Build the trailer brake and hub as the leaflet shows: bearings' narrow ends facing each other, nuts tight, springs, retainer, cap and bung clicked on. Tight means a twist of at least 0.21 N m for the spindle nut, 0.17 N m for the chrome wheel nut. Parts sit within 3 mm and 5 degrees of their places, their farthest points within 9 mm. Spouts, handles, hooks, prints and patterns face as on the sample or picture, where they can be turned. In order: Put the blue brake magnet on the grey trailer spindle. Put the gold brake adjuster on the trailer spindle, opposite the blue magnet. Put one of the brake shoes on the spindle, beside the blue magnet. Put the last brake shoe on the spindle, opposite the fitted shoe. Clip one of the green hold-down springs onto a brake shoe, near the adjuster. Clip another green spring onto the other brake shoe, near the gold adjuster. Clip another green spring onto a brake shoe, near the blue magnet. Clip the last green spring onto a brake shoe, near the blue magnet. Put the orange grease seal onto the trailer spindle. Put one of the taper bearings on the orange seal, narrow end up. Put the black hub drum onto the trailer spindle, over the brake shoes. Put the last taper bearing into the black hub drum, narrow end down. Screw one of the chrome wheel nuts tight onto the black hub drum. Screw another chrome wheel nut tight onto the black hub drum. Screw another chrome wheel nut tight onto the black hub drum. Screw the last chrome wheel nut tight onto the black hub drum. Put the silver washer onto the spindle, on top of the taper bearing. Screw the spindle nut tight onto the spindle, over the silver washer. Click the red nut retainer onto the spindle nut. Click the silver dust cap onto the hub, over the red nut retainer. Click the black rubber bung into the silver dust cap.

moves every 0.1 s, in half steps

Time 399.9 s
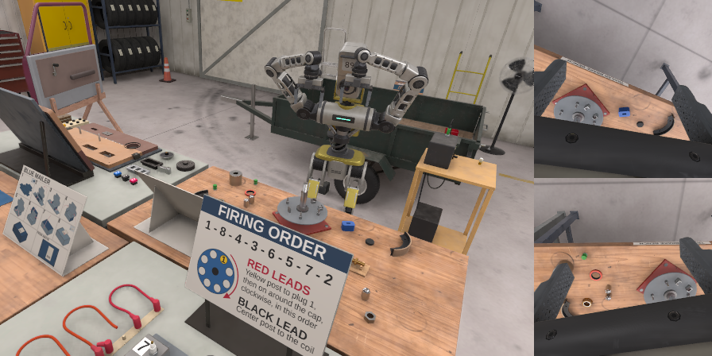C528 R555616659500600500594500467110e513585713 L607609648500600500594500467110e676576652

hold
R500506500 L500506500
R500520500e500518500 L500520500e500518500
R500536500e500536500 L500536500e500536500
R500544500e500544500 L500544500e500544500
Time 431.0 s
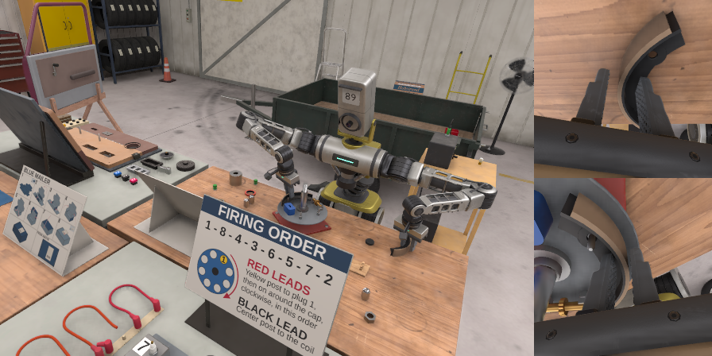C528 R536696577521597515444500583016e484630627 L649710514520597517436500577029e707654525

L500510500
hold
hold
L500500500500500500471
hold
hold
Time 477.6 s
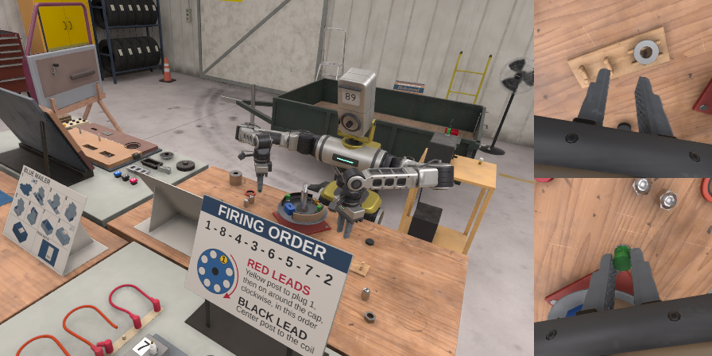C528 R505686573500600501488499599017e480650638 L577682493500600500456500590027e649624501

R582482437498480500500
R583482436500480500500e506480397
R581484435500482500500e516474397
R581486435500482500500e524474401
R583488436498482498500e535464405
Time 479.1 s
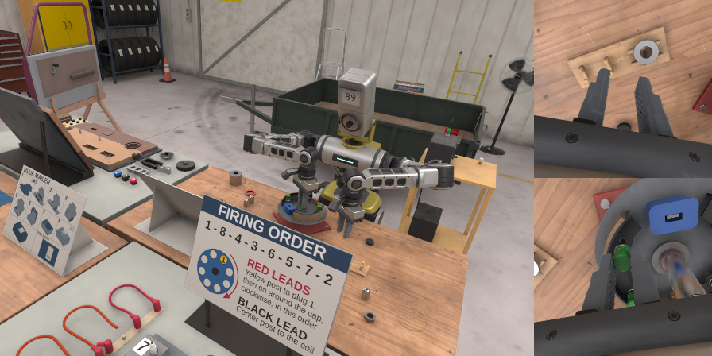C528 R546686541499600500457500590017e493641589 L577682493500600500456500590027e649624501

R498506500494500509500
R500508500494500513500
R500508500494500513500
R500512500496500509500
R500514500
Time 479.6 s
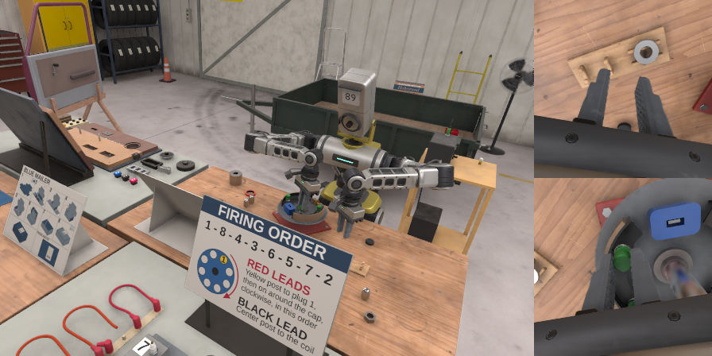C528 R545688541490599495456500590017e495639588 L577682493500600500456500590027e649624501

R500514500
R498516500
R498518500
R496518499
hold
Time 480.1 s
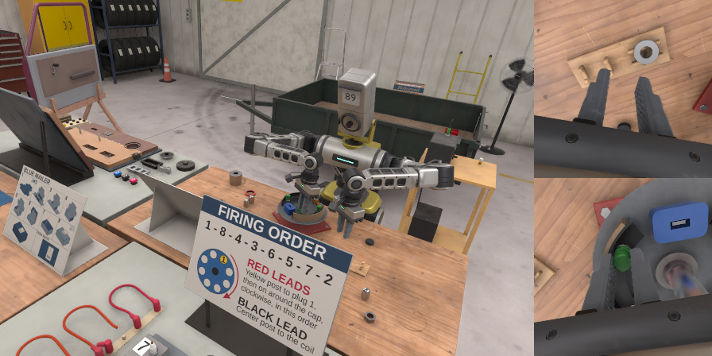C528 R546692541490599495456500590017e494642588 L577682493500600500456500590027e649624501

hold
R498502500500500502500
hold
R498502500500500502510
hold
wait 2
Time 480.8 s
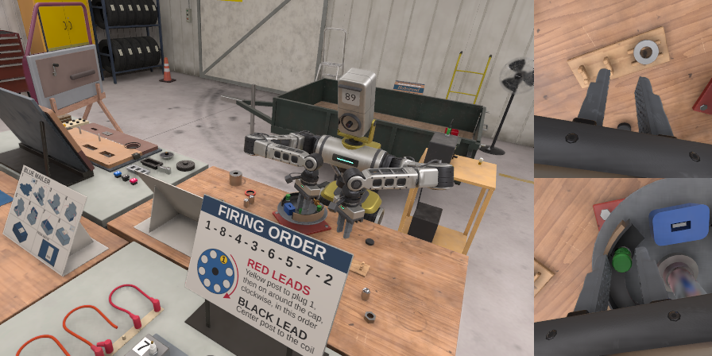C528 R545692541489599495456500590027e494642587 L577682493500600500456500590027e649624501

R500498500
R500486500
R500476500
R500482500
R500492500
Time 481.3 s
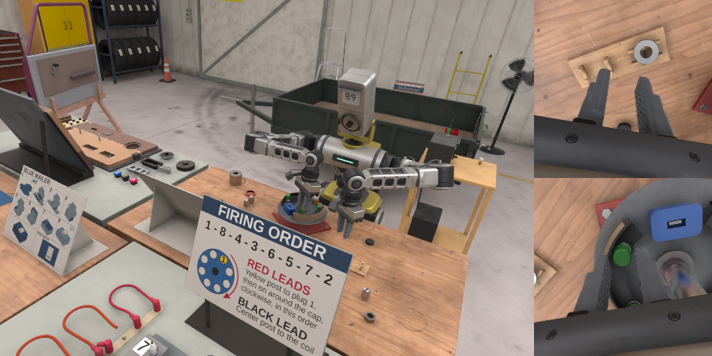C528 R545689541489599495456500590027e495640588 L577682493500600500456500590027e649624501

hold
hold
R500500500500500500473
hold
hold
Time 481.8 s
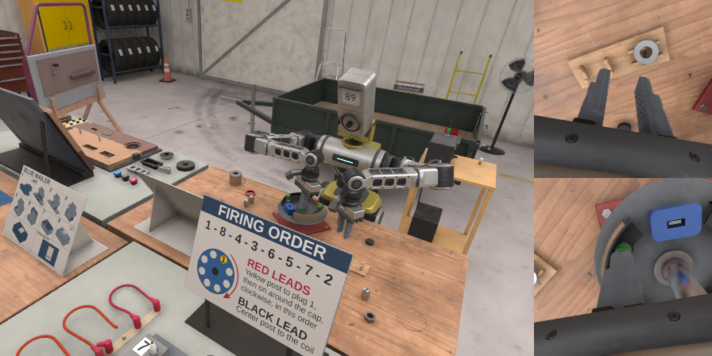C528 R545688541489599495456500590000e495640588 L577682493500600500456500590027e649624501

hold
R500502500
R500508500
R500514500
R500518500
R500524502
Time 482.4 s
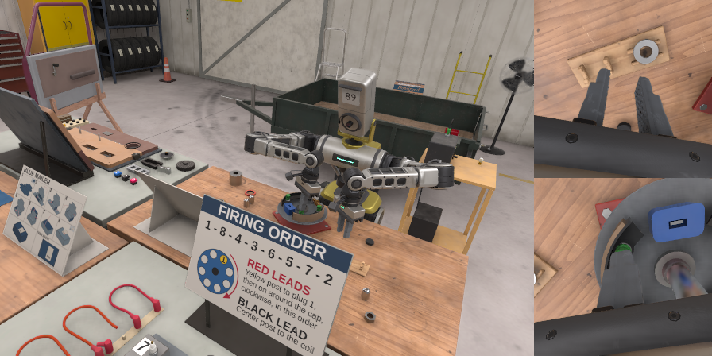C528 R546690541489599494456500590000e495640588 L577682493500600500456500590027e649624501

R500530502
R500534502
hold
R500532502
R500518502
R500506502502500498527
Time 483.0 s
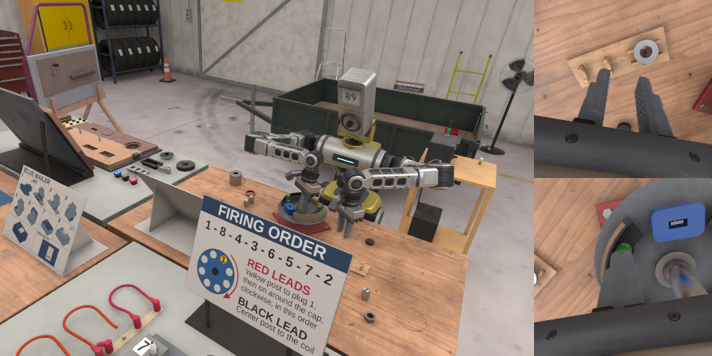C528 R546690541489599494456500590000e494640588 L577682493500600500456500590027e649624501

R500500500
R498500500
R498506500
R500514500
R500512500
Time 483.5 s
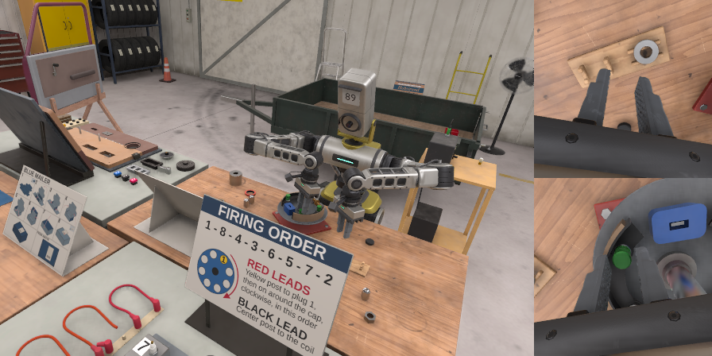C528 R545691541489599494456500590027e494641588 L577682493500600500456500590027e649624501

R500506500
hold
hold
R500500500500500500473
hold
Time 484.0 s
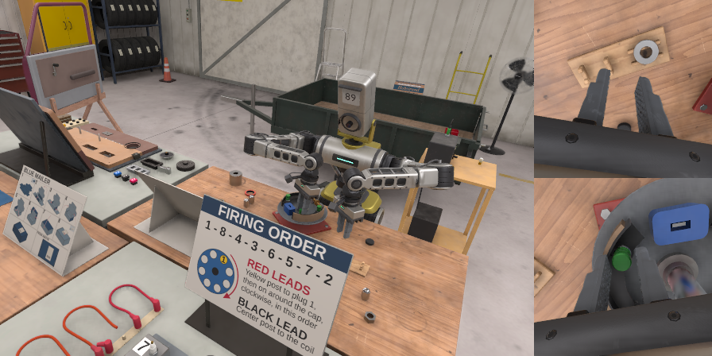C528 R545692541490599494456500590018e494642588 L577682493500600500456500590027e649624501

hold
hold
hold
R500498502
R500496502
hold
hold
R500494502500500500510
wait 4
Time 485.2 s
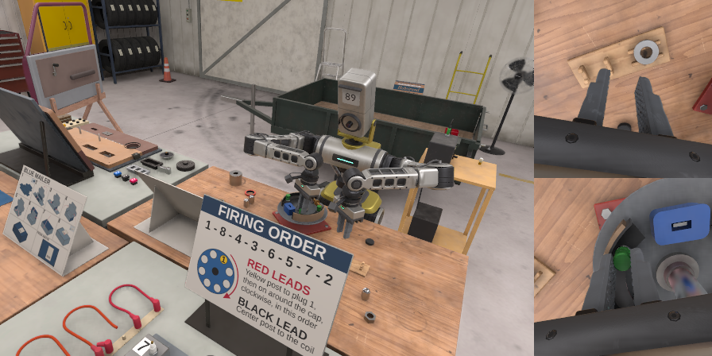C528 R545692541490599494456500590026e494642588 L577682493500600500456500590027e649624501

hold
R500500500
hold
hold
hold
R500484500
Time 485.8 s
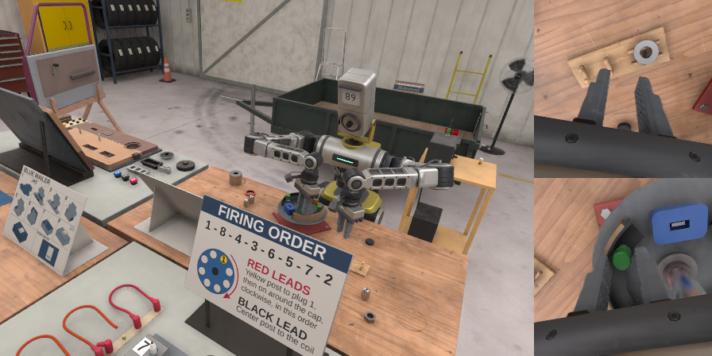C528 R545691541490599495456500590026e494642588 L577682493500600500456500590027e649624501

R498466500
R491452506500494502500
R477450516497486504500
R449464534495472507500
R426484550494458511500
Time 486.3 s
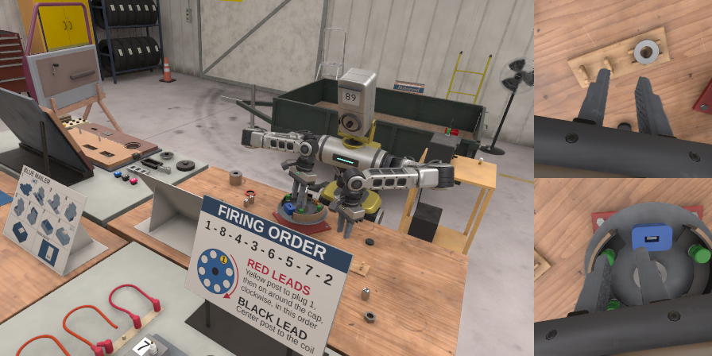C528 R537680546487599490442501582026e491637595 L577682493500600500456500590027e649624501

R416502558492452511500
R418514559490450510540
R420520561490450510540
R424522564490450510540
R429522567488450508540
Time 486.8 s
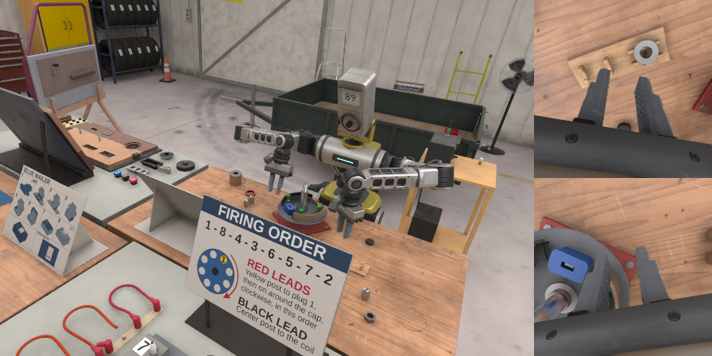C528 R515684563487595473411501546038e480646630 L577682493500600500456500590027e649624501

R435522570487450506540
R442522577487450506521
R447522582487450504500
R452522585487450502500
R460522588486450501500e605518630 Le498500500
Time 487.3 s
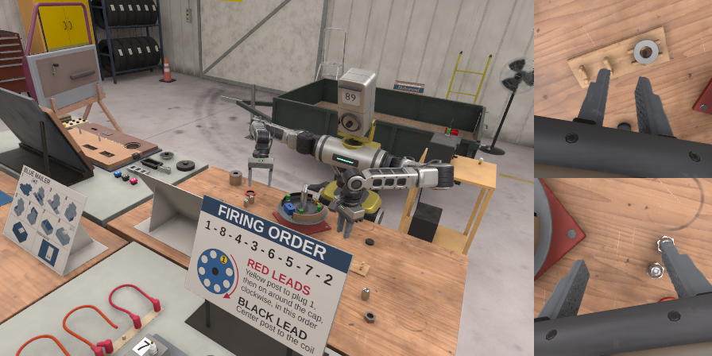C528 R501691585501590457400501500075e496653676 L577682493500600500456500590027e649624501

R463524591486450501500e604522600
R466528589486452500500e593520573
R470538586488454498500e572516550
R474546575490460498500e548512527
R483548550494472499500e523510510
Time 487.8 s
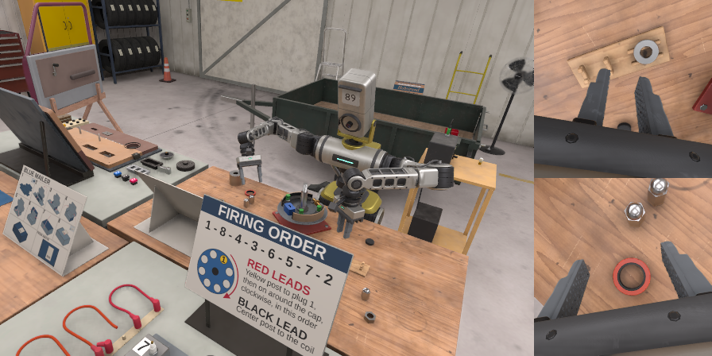C528 R493700607521584450408500461075e519658695 L577682493500600500456500590027e649625501

R491542527498484500500
R496530511500494500500
R498516502
hold
hold
hold
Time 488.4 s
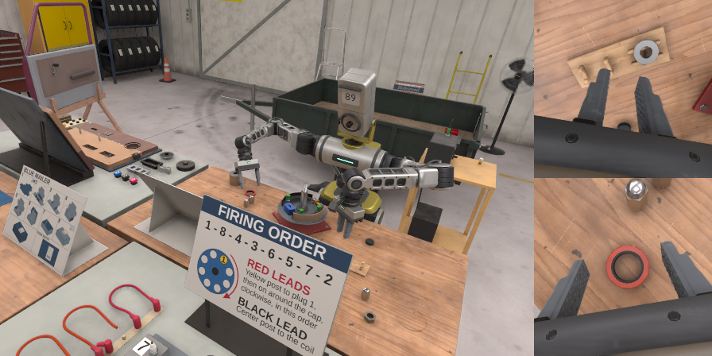C528 R492706609524584451410500456075e520658696 L577682493500600500456500590027e649624501

R502508500
R502520502
R500530502
R500536500
R500530500
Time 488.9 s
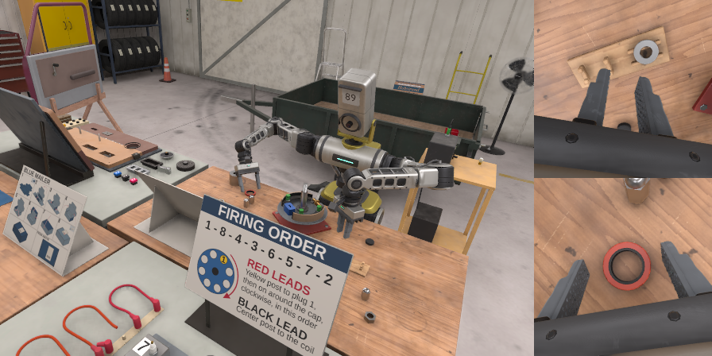C528 R492712610524584451410500456075e520658696 L577682493500600500456500590027e649624501

R500520500
R500510500
R500504500
hold
hold
R500500500500500500460
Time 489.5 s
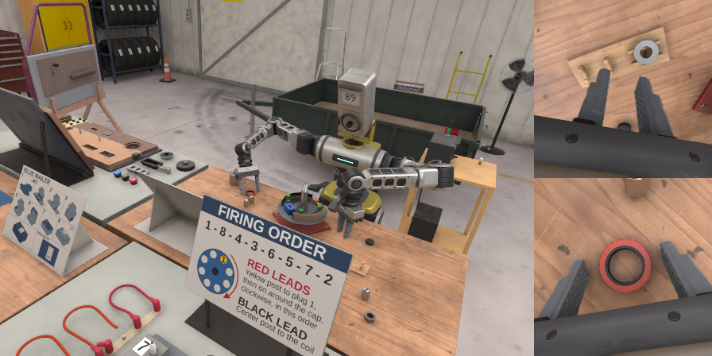C528 R492715610524584451410500456075e519658696 L577682493500600500456500590027e649624501

R500500500500500500460
R500500500500500500460
R500500500500500500460
R500496500500500500490
R500482500500500500490
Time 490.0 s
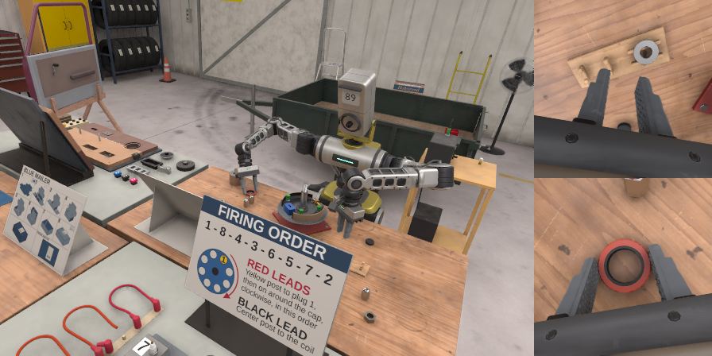C528 R492714610524584451410500456051e519658696 L577682493500600500456500590027e649624501

R502464498500500500490e504506501
R505442495500496500500e500504500
R512422488500494500500e494504497
R527412476500486500500
R541410465500480500500
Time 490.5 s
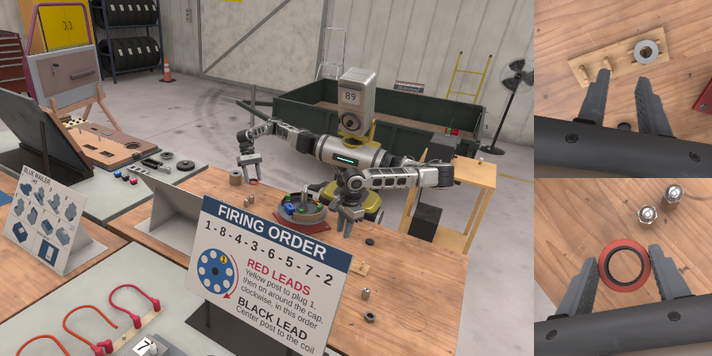C528 R496695606527584453414500450051e518658695 L577682493500600500456500590027e649624501

R553418455500474498500
R562428446500468498500
R567438441500466500500
R572446438498464500500
R575452434498462498500
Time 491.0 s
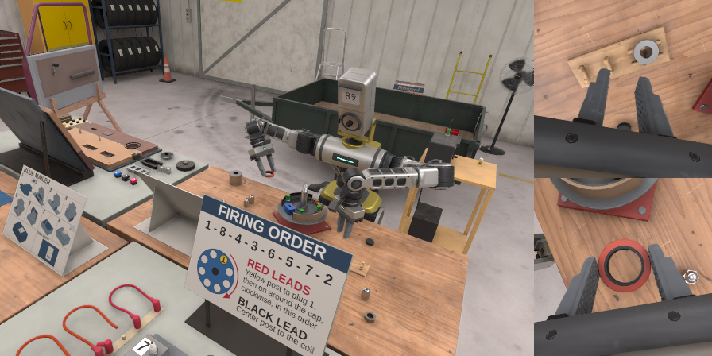C528 R514677590540584464434500425051e500654681 L577682493500600500456500590027e649624501

R575456434498462498500
R575458434498462500500
R575460434500462500500
R575462432500462500500
R577464432498460498500e471464367
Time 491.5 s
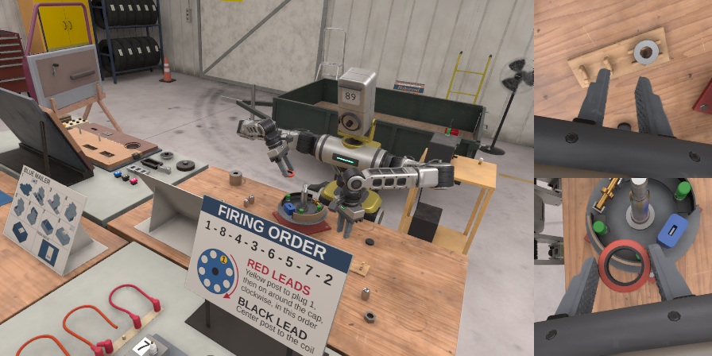C528 R535666572551584482465500406051e482647648 L577682493500600500456500590027e649624501

R577468434498460498500e487462370
R572476438500462500500e500466372
R556496449500470500500e507480402
R539512466498480500500
R519516483
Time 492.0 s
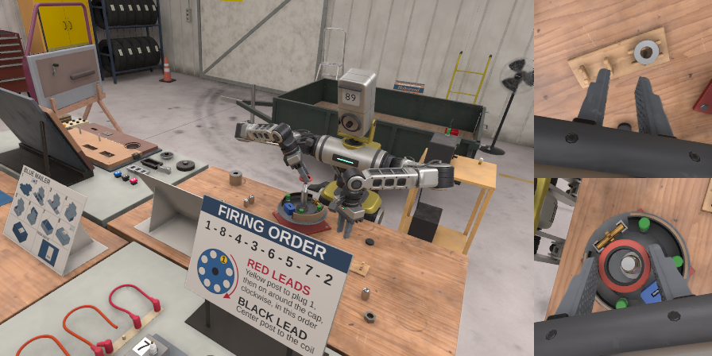C528 R551663559554584496493500400051e482640618 L577682493500600500456500590027e649624501

R505512495500498500500
R500506500
hold
hold
R500510502
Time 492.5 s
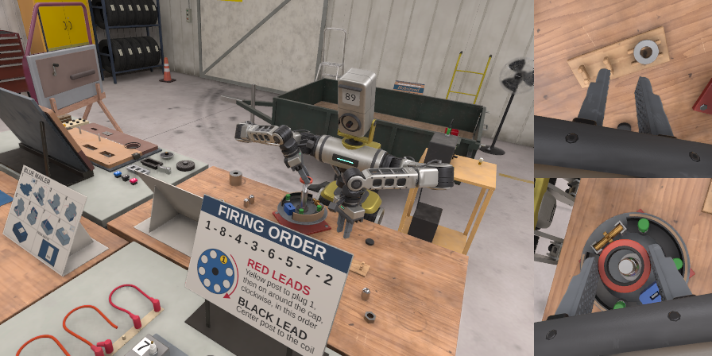C528 R551665558554584496493500400051e482640617 L577682493500600500456500590027e649624501

R500518502
R498518502
R498520500
R500532500
R500542500
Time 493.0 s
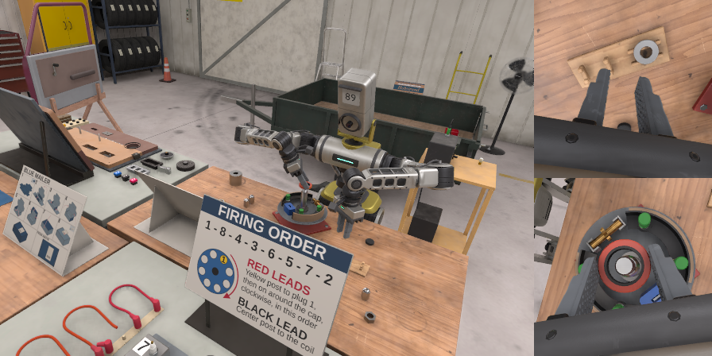C528 R551672558554584496493500400051e482643618 L577682493500600500456500590027e649624501

R500548500
R500552500
R500554500
R500554500
R500554500
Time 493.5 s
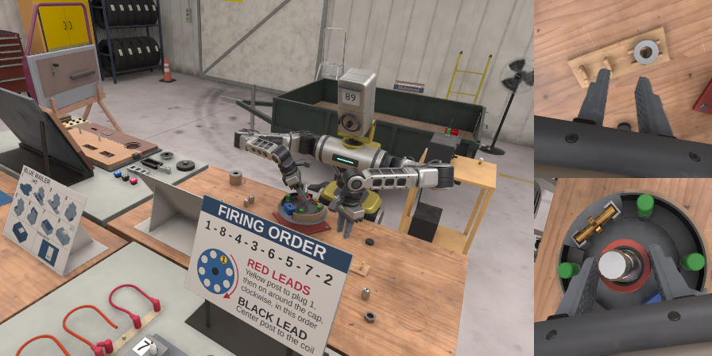C528 R551687558554584496493500400051e481650620 L577682493500600500456500590027e649624501

R500550500e499512504
R500538500
R500526500
R500522500
R498518500
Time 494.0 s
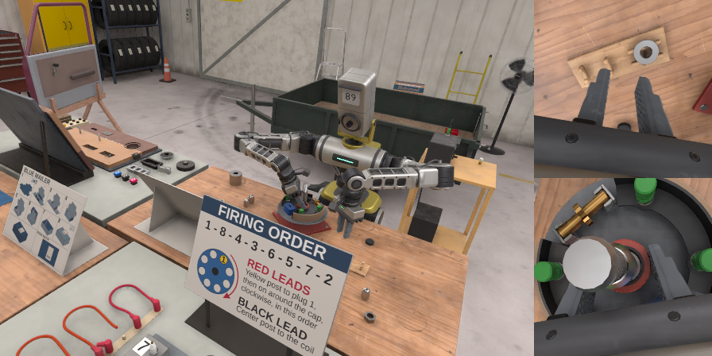C528 R551696558554584496493500400051e481653620 L577682493500600500456500590027e649624501

R500518502
R500518500500500500500
R500516500
R500518500
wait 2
R500512500
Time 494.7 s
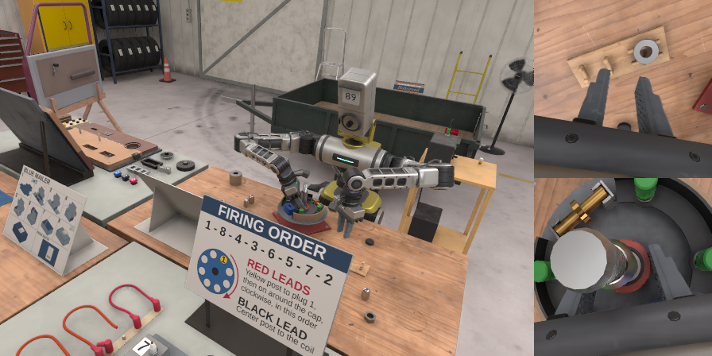C528 R551697558555584496493500400051e480654621 L577682493500600500456500590027e649624501

R500506500
R500504500
hold
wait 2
R500504500500500500510
hold
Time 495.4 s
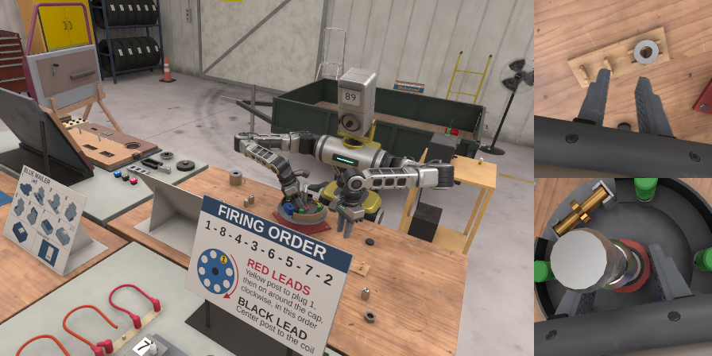C528 R551697558555584496493500400057e480654621 L577682493500600500456500590027e649624501

hold
hold
hold
hold
R500484500
R498466500
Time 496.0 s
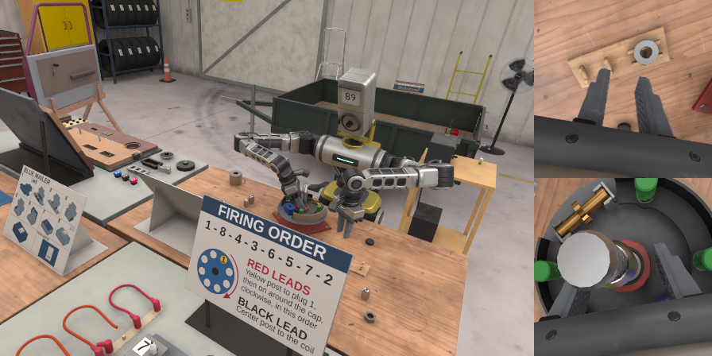C528 R551695558555584496493500400061e480654621 L577682493500600500456500590027e649624501

R491448503500502500500
R479438506500506500500
R451444514500512500500
R421458520500520500500
R404478526500524500500
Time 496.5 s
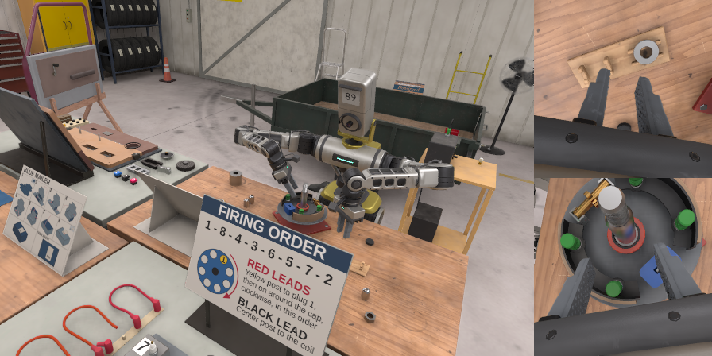C528 R537682562554584489481500402061e480650631 L577682493500600500456500590027e649624501

R399496529500524500500
R400508527502524500500
R400516527502524500510
R400518527500524500500
R399520529500526500500
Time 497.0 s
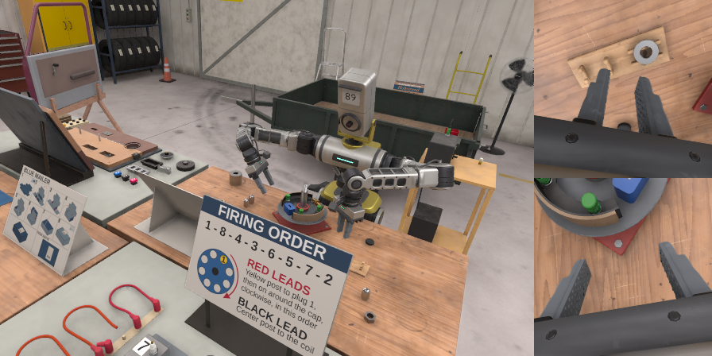C528 R509684570550583477458500409071e483652652 L577682493500600500456500590027e649624501

R399520529500526502500
R400522527500524502500
R398522526502524500500
R398524526502524500500
R402526527500524502500
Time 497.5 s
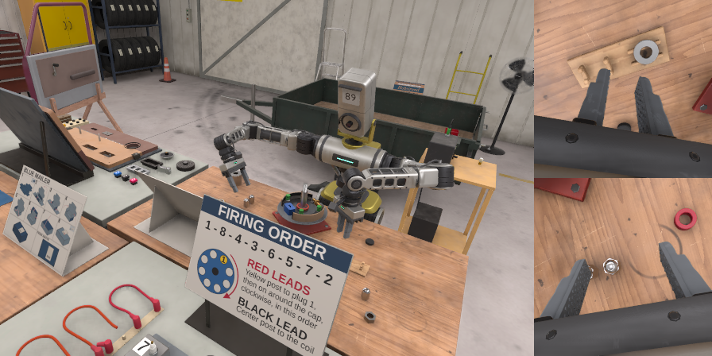C528 R481691578543584466438500421071e487653661 L577682493500600500456500590027e649624501

R404530527500524502500
R406536526500522500500
R415544521500520500500
R443546514502516502500
R468540509502510502500
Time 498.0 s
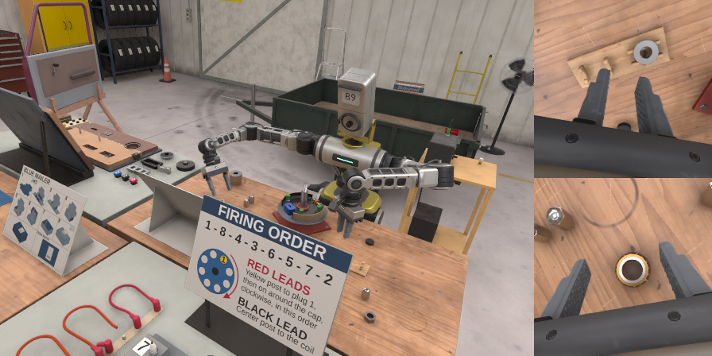C528 R460702584536584459425500434071e487655661 L577682493500600500456500590027e649624501

R487528504
R496516499
hold
hold
hold
R502510500
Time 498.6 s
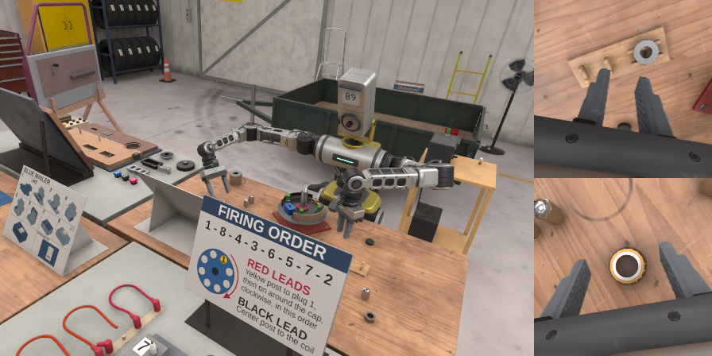C528 R459705584536584459424500435071e487655661 L577682493500600500456500590027e649624501

R502524502
R502536502
R500542500
R500536500
R500526500
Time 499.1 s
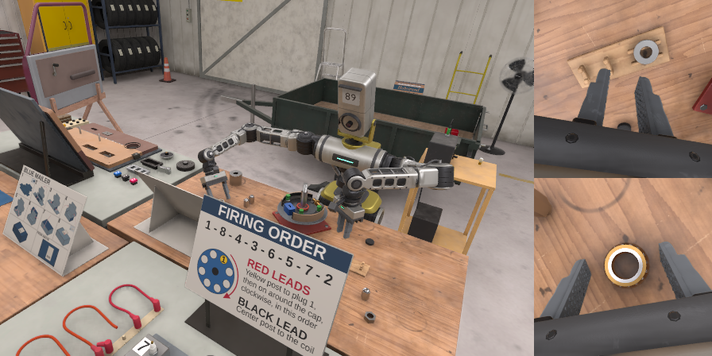C528 R459713584536584459424500435071e486656660 L577682493500600500456500590027e649624501

R500514500
hold
hold
hold
R500498500500500500460
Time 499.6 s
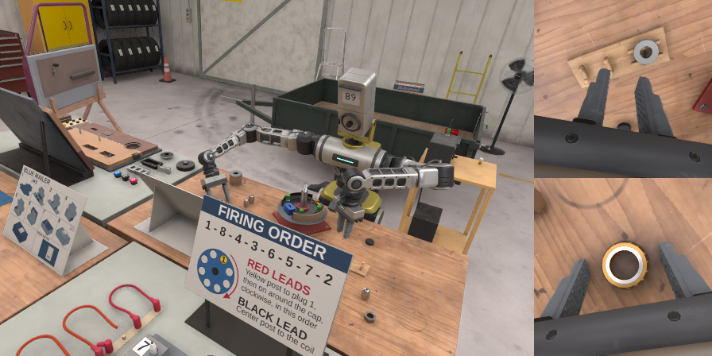C528 R459715584535584459424500435070e486656660 L577682493500600500456500590027e649624501

R500498500500500500460
R500500500500500500460
R500500500500500500490
R500492500500500500490
R500476500500500500490
R509454495500498500500
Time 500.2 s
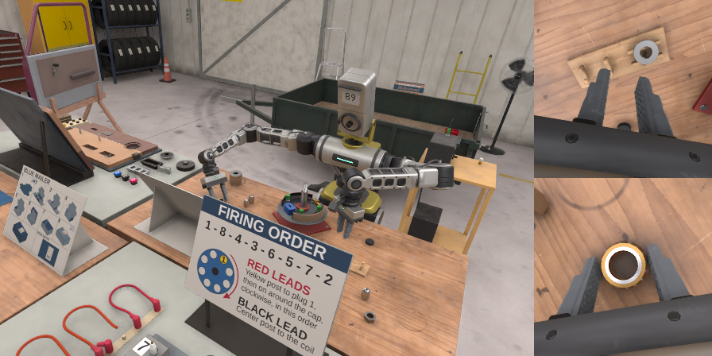C528 R459713584535584459424500435049e487656660 L577682493500600500456500590027e649624501

R528436491500492500500
R549428486500488500500
R568430482500484500500
R583436478498480500500
R590442475498478498500
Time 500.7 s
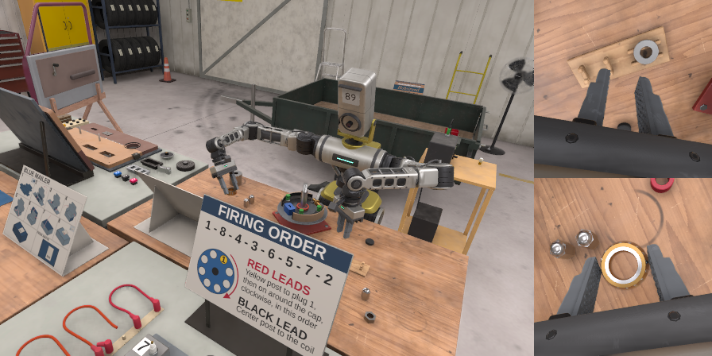C528 R474695580540584464433499426049e487654663 L577682493500600500456500590027e649624501

R592446474500476498500
R592450472500476500500
R592452474500478500500
R594452476500478498500
R594454474500476498500e485490459 Le500500500
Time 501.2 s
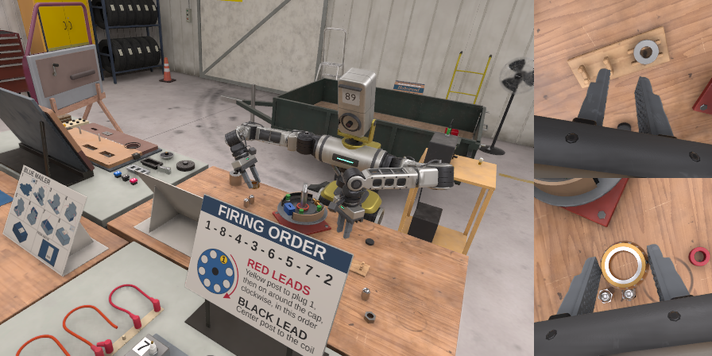C528 R500681573547584474451500413049e485653656 L577682493500600500456500590027e649624501

R594454474498476498500
R594452474498476500500
R592454474500478500500
R592454474500478498500
R594456474500476498500
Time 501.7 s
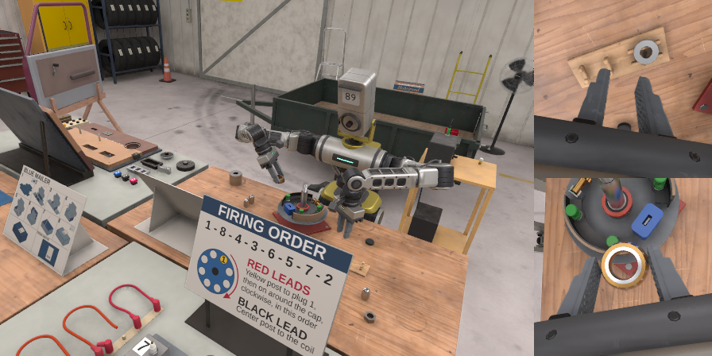C528 R526669565552584485472500404049e481650639 L577682493500600500456500590027e649624501

R594460474498476500500e500472411
R594466472498476500500e506468412
R581482476500480498500
R560502484500486498500
R534512490498492498500
